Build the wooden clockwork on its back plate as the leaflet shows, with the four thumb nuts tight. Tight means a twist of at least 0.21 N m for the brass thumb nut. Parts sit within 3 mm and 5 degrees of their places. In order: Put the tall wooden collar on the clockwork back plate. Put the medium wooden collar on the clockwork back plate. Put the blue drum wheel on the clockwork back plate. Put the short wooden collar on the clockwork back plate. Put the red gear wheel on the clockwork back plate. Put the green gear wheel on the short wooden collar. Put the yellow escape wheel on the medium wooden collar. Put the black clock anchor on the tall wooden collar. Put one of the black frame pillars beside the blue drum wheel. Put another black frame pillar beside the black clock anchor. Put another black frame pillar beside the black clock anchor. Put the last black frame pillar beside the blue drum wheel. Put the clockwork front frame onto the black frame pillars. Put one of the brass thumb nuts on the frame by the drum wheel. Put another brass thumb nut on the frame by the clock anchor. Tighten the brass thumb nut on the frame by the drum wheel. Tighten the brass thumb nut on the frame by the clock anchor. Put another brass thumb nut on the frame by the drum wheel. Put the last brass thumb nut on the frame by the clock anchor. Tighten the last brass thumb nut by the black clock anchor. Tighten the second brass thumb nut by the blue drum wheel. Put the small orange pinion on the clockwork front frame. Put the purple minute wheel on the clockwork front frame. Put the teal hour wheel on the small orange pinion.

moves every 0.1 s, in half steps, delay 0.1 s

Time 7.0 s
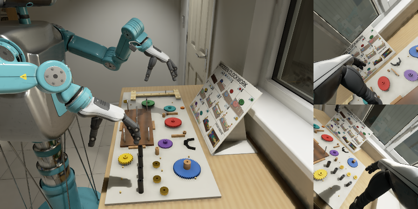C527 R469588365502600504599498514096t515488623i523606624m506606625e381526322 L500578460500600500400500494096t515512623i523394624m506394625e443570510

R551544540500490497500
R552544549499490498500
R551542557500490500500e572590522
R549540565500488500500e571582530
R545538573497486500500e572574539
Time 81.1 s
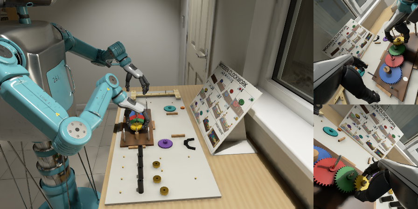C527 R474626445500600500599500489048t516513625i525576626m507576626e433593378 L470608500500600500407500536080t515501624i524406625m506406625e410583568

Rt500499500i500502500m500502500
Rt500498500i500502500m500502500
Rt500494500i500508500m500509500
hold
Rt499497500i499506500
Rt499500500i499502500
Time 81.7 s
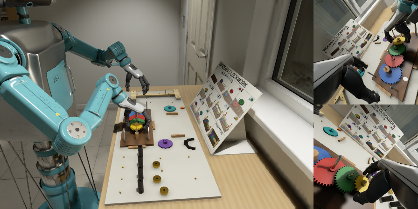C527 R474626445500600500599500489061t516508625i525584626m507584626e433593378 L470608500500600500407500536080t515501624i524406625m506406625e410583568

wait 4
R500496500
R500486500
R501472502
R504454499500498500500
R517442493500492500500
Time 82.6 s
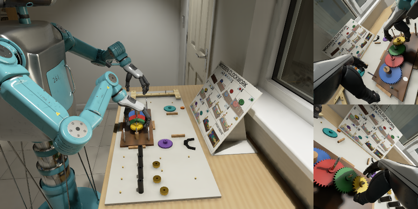C527 R474622445500600500599500490062t515508625i524585626m507585625e435591378 L470608500500600500407500536080t515501624i524406625m506406625e410583568

R541438485500482500500
R566448475500474500500
R583474468501472502500
R590498465501472502500
R592514466500474500500e505472469
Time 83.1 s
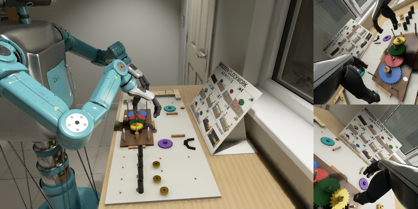C527 R487610440500600500600500507062t515508625i524585626m507585625e439583372 L470608500500600500407500536080t515501624i524406625m506406625e410583568

R592524466500476497500
R589534466502476499500
R587540467502476499500
R584546467500476497500
R577546470500476497500
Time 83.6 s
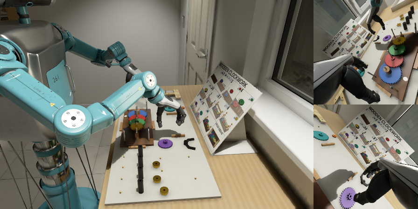C527 R514618430499600500595501532062t515508625i524585626m507585625e441578370 L470608500500600500407500536080t515501624i524406625m506406625e410583568

R563542477500476500500
R544536483500480500500
R527528490500488497500
R514520495500494497500
R505512497
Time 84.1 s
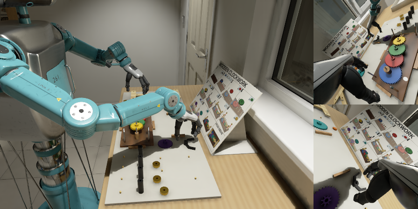C527 R527627425500600500588500548062t515508625i524585626m507585625e444576375 L470608500500600500407500536080t515501624i524406625m506406625e410583568

hold
hold
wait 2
Ri500501500
Rt500497500i499505500m499490497
Rt500490500i496512500m498471483
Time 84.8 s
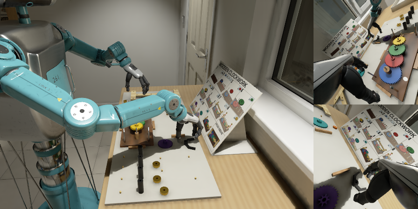C527 R527628425500600500588499548062t515508625i523586626m506583625e444577375 L470608500500600500407500536080t515501624i524406625m506406625e410583568

Rt500483499i494516499m499463465
Rt500483498i494513499m501473459
Ri495509498m501487471
hold
Rm500498493
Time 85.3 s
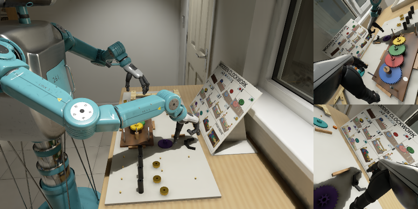C527 R527628425500600500588500548071t515489623i515606624m506544579e444577375 L470608500500600500407500536080t515501624i524406625m506406625e410583568

Rm500500495
Rt500509501i500496501
Rt500515502i500490502
Rt500516501i500489501
Rt500513500i500487500
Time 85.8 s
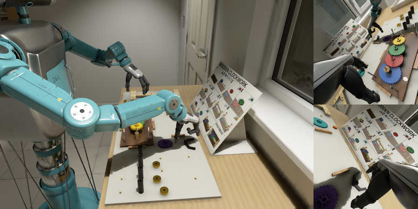C527 R527628425500600500588500548054t515501625i515596625m506544574e444577375 L470608500500600500407500536080t515501624i524406625m506406625e410583568

Rt500511500i500488500
Rt500512500i500488500
Rt500514500i500487500
Ri500488500
Rt500501500i500495500
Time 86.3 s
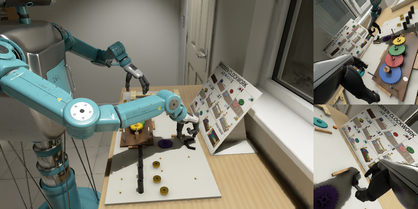C527 R527628425500600500588500548025t515520625i515576625m506544574e444577375 L470608500500600500407500536080t515501624i524406625m506406625e410583568

Rt500504499i500493499m500500499
Rt500501500i500497500m501500500
Rt500503500i500496500
Rt500505499i500495499
Rt499500500i500499500
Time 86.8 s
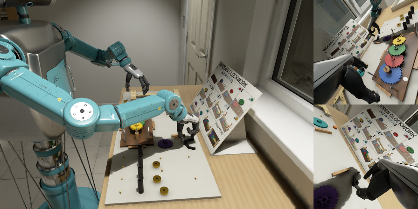C527 R527628425500600500588500548018t515523624i515570625m507543574e444577375 L470608500500600500407500536080t515501624i524406625m506406625e410583568

Rt500504500i500497500m499500500
Rt501510498i501490498m499500497
Rt500501500i500499500m499500500
Rt500496501i500504501m500500501
Rt499494501
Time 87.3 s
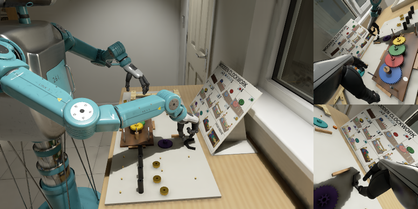C527 R527628425500600500588500548011t516529623i516565624m506543573e444577375 L470608500500600500407500536080t515501624i524406625m506406625e410583568

hold
Ri499501500
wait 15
R500504503
R498512511498498501500
R496520515
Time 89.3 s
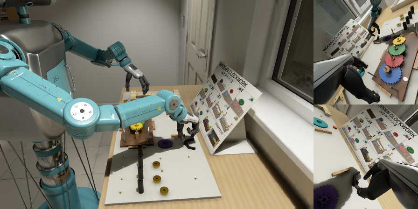C527 R527629425500600500588500548018t515524624i515570625m506543574e444577376 L470608500500600500407500536080t515501624i524406625m506406625e410583568

R498524514500498500500
R500524507
R501518504
R498510501
R500504500
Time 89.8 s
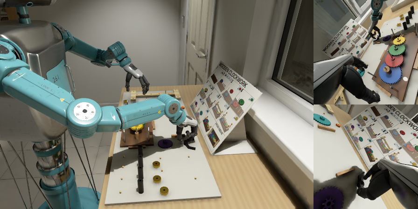C527 R527634428500600500587500549018t515524624i515570625m506543574e444578379 L470608500500600500407500536080t515501624i524406625m506406625e410583568

hold
hold
Rt500501500i500498500
Rt500504500i500495500
Ri500495500
Rt500504500i500495500
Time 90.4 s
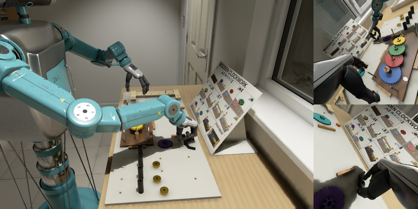C527 R527635428500600500587500549013t515527624i515566626m506543574e444579379 L470608500500600500407500536080t515501624i524406625m506406625e410583568

Rt500504500i500495500
Ri501495500
Rt500503500i501494500
Rt500503500i501494500
Rt500501500i500498499
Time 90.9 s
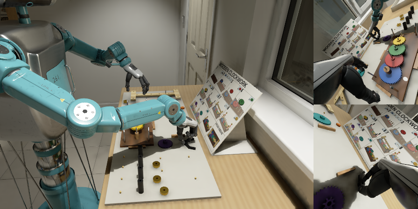C527 R527635428500600500587500549007t515531624i516560626m506543574e444579379 L470608500500600500407500536080t515501624i524406625m506406625e410583568

Rt500506498i500494497m500500499
Rt501511497i501490496m500500497
Rt501513496i502488496
Rm500500497
Rt502513496m500500497
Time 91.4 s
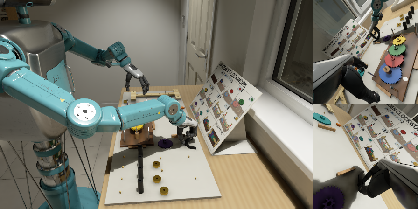C527 R527635428500600500587500549004t515532624i516559625m506544571e444579379 L470608500500600500407500536080t515501624i524406625m506406625e410583568

Rm500500497
Rm500500497
hold
Ri502488496m500500497
hold
Rm500500497
hold
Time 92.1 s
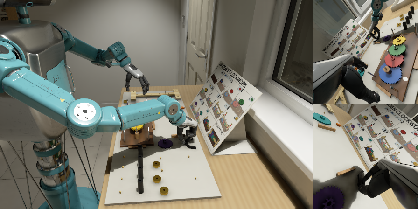C527 R527635428500600500587500549004t515532624i516559625m506544566e444579379 L470608500500600500407500536080t515501624i524406625m506406625e410583568

R500494500t502512497m500501498
R500488500
R500476500500498500500
R497466500500496500500
R491456501500488500500
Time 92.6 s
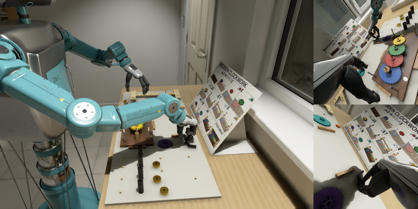C527 R527632428500600500587500550005t515532624i516559625m506545564e444578378 L470608500500600500407500536080t515501624i524406625m506406625e410583568

R484454502500480500500
R480460502500472500500
R475468503501466502500
R471472504501464502500
R469474505500464500500
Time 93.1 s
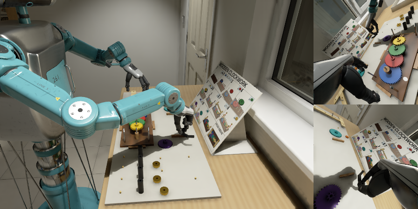C527 R521620428500600500572500569005t515532624i516559625m506545564e444574372 L470608500500600500407500536080t515501624i524406625m506406625e410583568

R465476503498466501500e499486481
R462478505498464501500
R459482505501464502500
R457484506501464502500
R455486505501464502500
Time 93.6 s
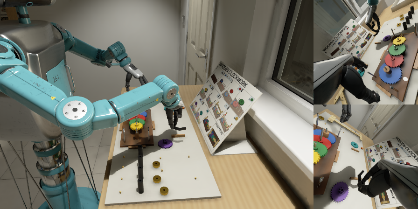C527 R512615430501600500548500588005t515532624i516559625m506545564e444572368 L470608500500600500407500536080t515501624i524406625m506406625e410583568

R453486507500466503500
R453488507498466501500
R453490507500464500500
R453494507501464502500
R455494505501464502500
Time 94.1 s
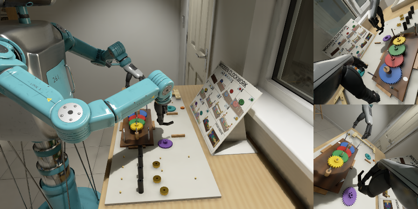C527 R498611432500600500513500599005t515532624i516559625m506545564e442573365 L470608500500600500407500536080t515501624i524406625m506406625e410583568

R455496505500464500500
R455498505498464501500
R457500506498464501500
R459500508501464502500
R462504505501466502500
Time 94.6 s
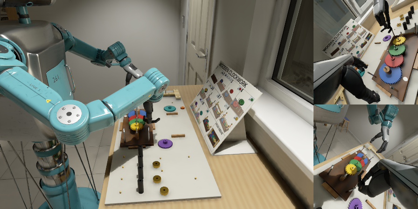C527 R487610433501600500483500599005t515532624i516559625m506545564e442573365 L470608500500600500407500536080t515501624i524406625m506406625e410583568

R465506506498466501500
R469508505498464501500
R472510503500464500500
R475512503500468500500e507498510
R481514504500474500500
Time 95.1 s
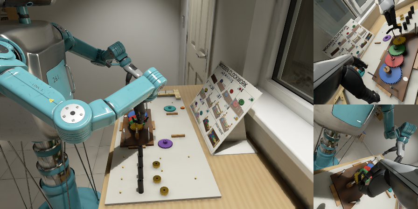C527 R477612435500600500449500586005t515532624i516559625m506545564e443574368 L470608500500600500407500536080t515501624i524406625m506406625e410583568

R487514502498482501500
R491516501498488501500
R496512501500494500500
hold
hold
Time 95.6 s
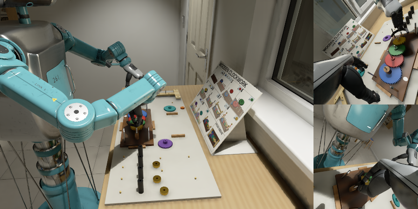C527 R475616435500600500438501579005t515532624i516559625m506545564e443575369 L470608500500600500407500536080t515501624i524406625m506406625e410583568

hold
hold
R502500499500510500500
R502500499500520500500
R500500500500524500500t503512496i501489496m500500499
R500500500500522500500
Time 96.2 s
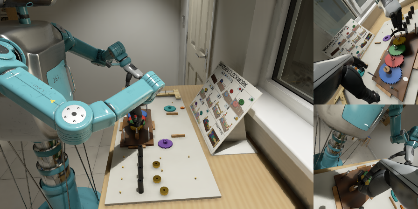C527 R475616435500600500446501584005t515532624i516559625m506545564e442575368 L470608500500600500407500536080t515501624i524406625m506406625e410583568

R500500500500514500500
hold
hold
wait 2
R500500500500498500500
R500502500500494500500
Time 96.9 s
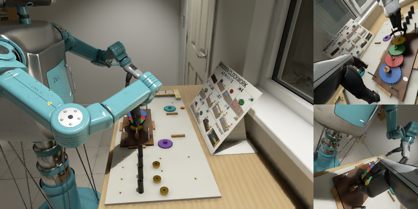C527 R475616435500600499453501588005t517532624i516559625m506545563e441576366 L470608500500600500407500536080t515501624i524406625m506406625e410583568

R501502502500492500500
R501502502500490500500
R500504500500492500500
R500506500
R500508500t500512496
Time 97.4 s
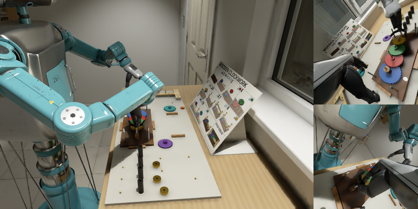C527 R475617435500600500447501585005t517532624i516559625m506545563e441576367 L470608500500600500407500536080t515501624i524406625m506406625e410583568

R500508500
R500508500
R500508500
R500508500
R500510500
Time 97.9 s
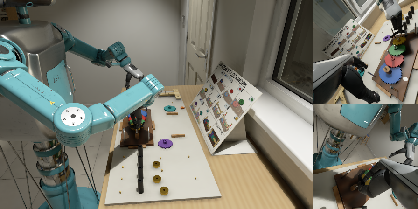C527 R475619435500600500447501585005t515533624i516559625m506545563e441577368 L470608500500600500407500536080t515501624i524406625m506406625e410583568

R500512500
R500512500
R500512500
R500510500
R500510500
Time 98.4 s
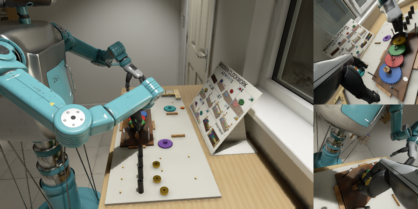C527 R475622435500600500447500585005t515533624i516559625m506545563e441578368 L470608500500600500407500536080t515501624i524406625m506406625e410583568

R500508500
hold
hold
hold
hold
hold
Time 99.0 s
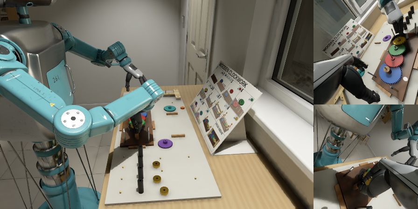C527 R475623435500600500447501585005t515533624i516559625m506545563e440578368 L470608500500600500407500536080t515501624i524406625m506406625e410583568

hold
Rt501506498i501494498 Lt500495500i500505500m500505500
Rt501500500i500499500 Lt500489500i500511500m500511500
Rt500499500i500501500 Lt500489500i500512500m500512500
Rt500499500i500502500 Lt500489500i500511500m501512500
Rt500498500i500502500 Lt500490500i500512500m501512500
Rt500498500i500503500 Lt500490500i500512500m500512500
